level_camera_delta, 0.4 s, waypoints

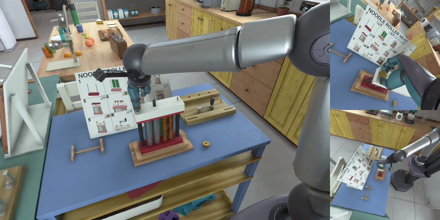R -109 399 544, 0 100 -2, -23 2 97, 20, tips 16 30 124, 24 64 125, 6 65 125, -10 41 57, -22 41 52. Base. Camera 645, -2 61 79, 100 3 0

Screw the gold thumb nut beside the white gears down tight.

R501501502502611498485t499518494i499492498m500489496r499502498l500501498 B500500500
